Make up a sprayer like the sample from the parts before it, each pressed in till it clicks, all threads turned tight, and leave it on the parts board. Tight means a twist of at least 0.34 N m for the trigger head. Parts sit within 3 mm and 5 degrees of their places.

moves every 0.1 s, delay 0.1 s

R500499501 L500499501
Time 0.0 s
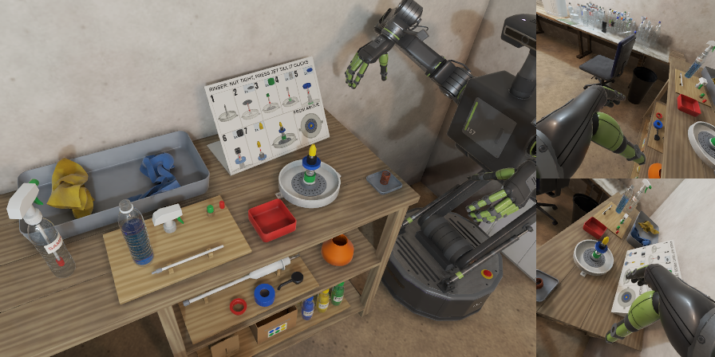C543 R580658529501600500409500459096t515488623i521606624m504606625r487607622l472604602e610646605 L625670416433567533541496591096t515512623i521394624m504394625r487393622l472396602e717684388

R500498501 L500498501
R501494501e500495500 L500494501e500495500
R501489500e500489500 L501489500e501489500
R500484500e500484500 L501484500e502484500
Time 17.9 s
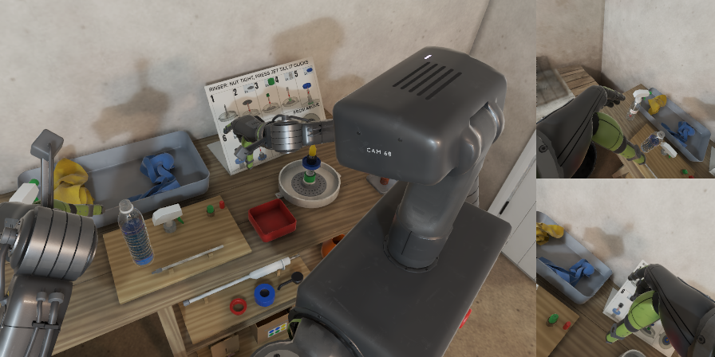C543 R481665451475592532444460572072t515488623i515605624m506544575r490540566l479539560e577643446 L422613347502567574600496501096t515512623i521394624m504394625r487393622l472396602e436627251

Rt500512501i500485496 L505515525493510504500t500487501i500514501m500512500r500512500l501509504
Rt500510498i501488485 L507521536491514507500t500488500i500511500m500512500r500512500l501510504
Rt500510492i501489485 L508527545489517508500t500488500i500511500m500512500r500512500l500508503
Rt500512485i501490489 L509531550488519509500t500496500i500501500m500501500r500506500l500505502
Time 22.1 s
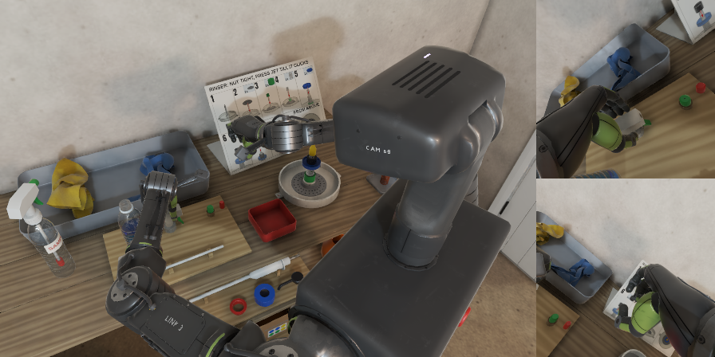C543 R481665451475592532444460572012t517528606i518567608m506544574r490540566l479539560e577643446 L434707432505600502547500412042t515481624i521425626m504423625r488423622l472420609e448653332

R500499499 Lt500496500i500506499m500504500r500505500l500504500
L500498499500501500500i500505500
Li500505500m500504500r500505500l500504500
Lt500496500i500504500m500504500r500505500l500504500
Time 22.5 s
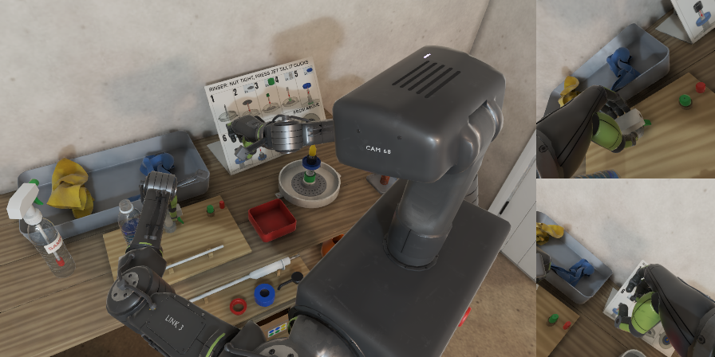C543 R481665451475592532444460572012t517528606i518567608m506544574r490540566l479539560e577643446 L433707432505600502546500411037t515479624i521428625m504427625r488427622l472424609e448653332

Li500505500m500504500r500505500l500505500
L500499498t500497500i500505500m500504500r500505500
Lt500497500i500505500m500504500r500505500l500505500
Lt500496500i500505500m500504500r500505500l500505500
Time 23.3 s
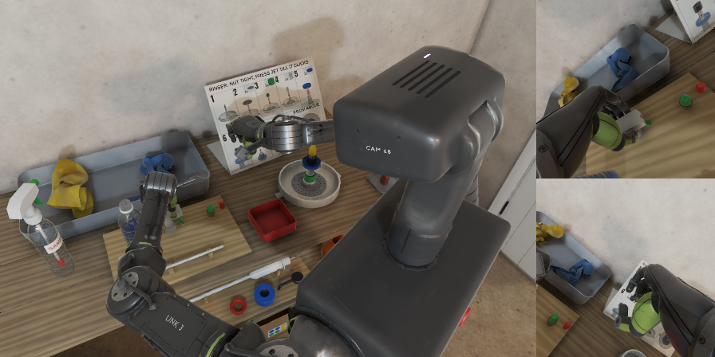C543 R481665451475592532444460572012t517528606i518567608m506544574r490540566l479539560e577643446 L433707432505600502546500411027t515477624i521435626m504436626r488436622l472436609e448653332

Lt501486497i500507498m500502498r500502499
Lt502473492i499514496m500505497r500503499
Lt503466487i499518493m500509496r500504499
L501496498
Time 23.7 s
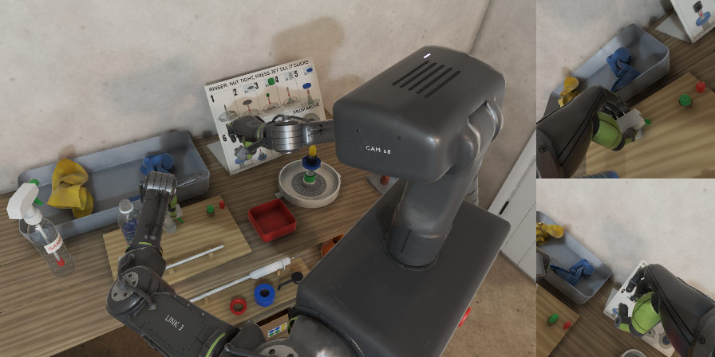C543 R481665451475592532444460572012t517528606i518567608m506544574r490540566l479539560e577643446 L433707432505600502546500411023t516473624i521436625m504436625r487436621l473439609e448653332

L501493499i500520493m500510496r501505499l500501500
L500488499t502469488e498492501
L501484498e496490501
L500479498
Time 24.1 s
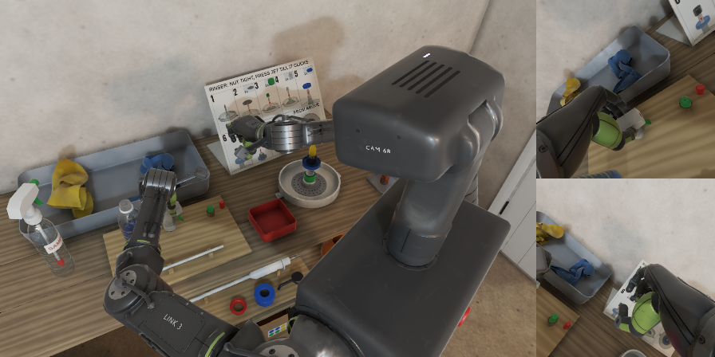C543 R481665451475592532444460572012t517528606i518567608m506544574r490540566l479539560e577643446 L433704432505600502546500411022t517473624i522436625m503436625r488437622l473439609e447651332

L501475499
L500473499
L500476498
L500482498
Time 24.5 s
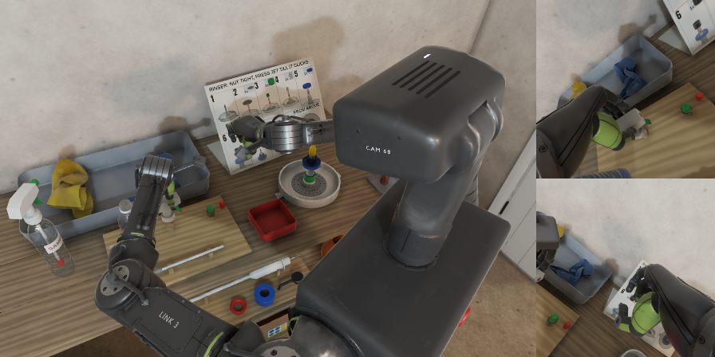C543 R481665451475592532444460572012t517528606i518567608m506544574r490540566l479539560e577643446 L433694432505600502546500411022t517473624i522436625m503436625r488437622l473439609e445647332

L501487499
hold
hold
L500499498
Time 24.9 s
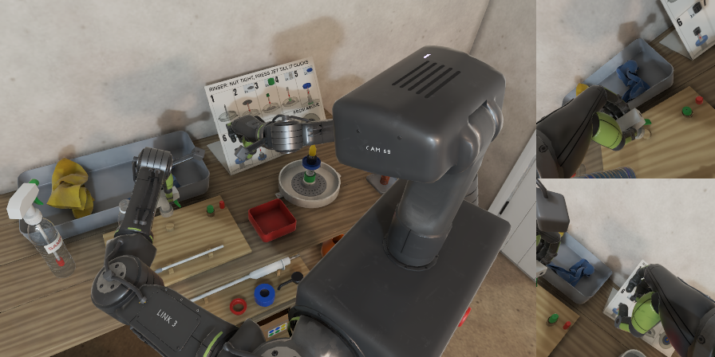C543 R481665451475592532444460572012t517528606i518567608m506544574r490540566l479539560e577643446 L434690432505600502546500411022t517473624i522436625m503436625r488437622l473439609e445645332

hold
L500497497501500500500t500469488r500505498
L502492495503501498500
R500499497 L505485491505503496500
R497502493 L509472485509507492500
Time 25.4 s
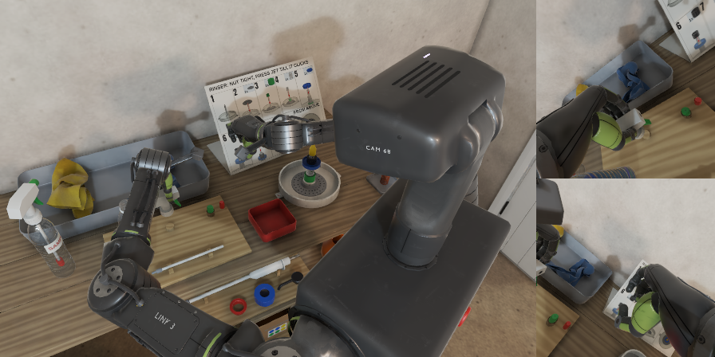C543 R481665451475592532444460572012t517528606i518567608m506544574r490540566l479539560e577643446 L434688431507600505545501411022t516473624i522436625m503436625r488438621l473439609e444645330

R492507487499501500500 L511460479514510489500
R485515477498501499500 L511452474517512486500e480502459
R480522468497502498500 L510449471519513484500
R475527461496502497500e458516489 L507447468520514483500
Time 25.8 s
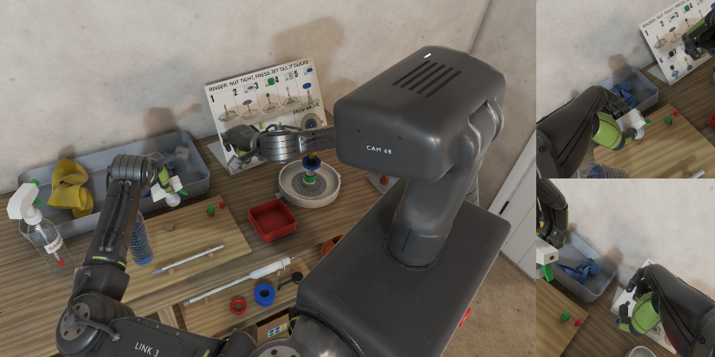C543 R477670445477592530444462574012t517528606i518567608m506544574r490540566l479539560e572645445 L439671423524594523533514407022t516473624i522436625m503437625r487438621l473439609e436646316

R473531457495502497500e454518484 L507450465520514483500
R472531456496503497500e453520479 L509451462520514483500
R472531456496504497500e454520475 L511453460520515483500
R472530457495504497500e457519471 L512457462519514485500
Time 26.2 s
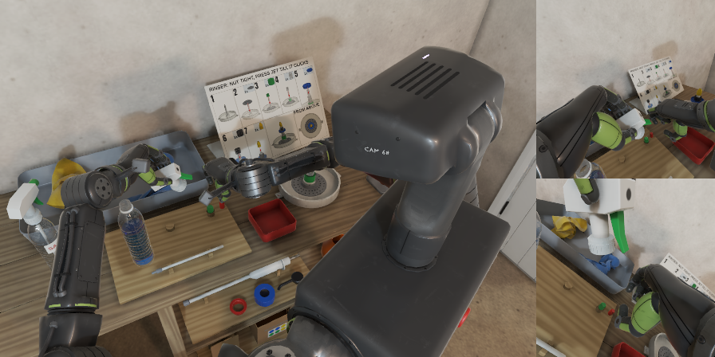C543 R466684427482595525446470578012t517528606i518567608m506544574r490540566l479539560e553653438 L444649409551575541520536409022t516473624i522436625m503437625r487438621l473439609e433651299

R472529457495504498500e459518468 L511464467516512487500
R472528457495505498500e459516464 L509473476512509490500
R471526458496505497500e460513461 L507483485507506493500
R472524463496505497500e465510460 L505491493504503496500t499469488m501509497
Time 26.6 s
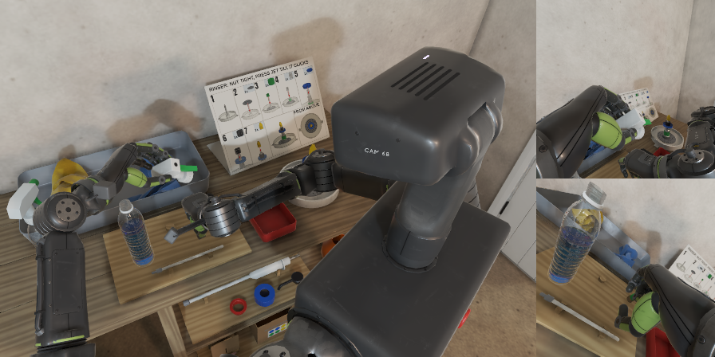C543 R453697408488598519450478584012t517528606i518567608m506544574r490540566l479539560e535661424 L448635396569556546514552416022t516473624i522436625m503437625r487438621l473439609e434657291

R476523469496505498500e473508464
R484522479497503499500e483506473
R491521489498502499500e490502485
R496515497e494497495
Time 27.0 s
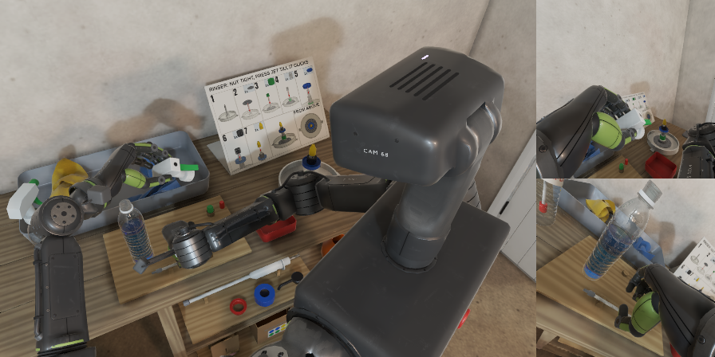C543 R444708396493599515455484588012t517528606i518567608m506544574r490540566l479539560e523665409 L449634395571554546514554417022t516473624i522436625m504436625r487437621l473439610e435658290

R499509500e497497499
R501503501e500498501 L501498500
hold
hold
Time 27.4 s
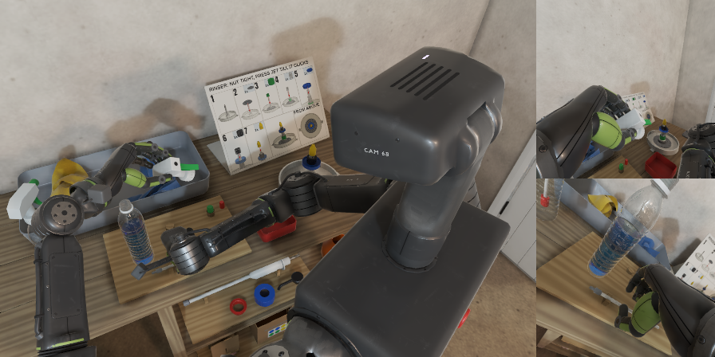C543 R443712396493599514455484588012t517528606i518567608m506544574r490540566l479539560e522664408 L449634395571554546514554417022t516473624i522436625m504436625r487437621l473439610e435658290

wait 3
R502499502 L503499501
L504499502
hold
hold
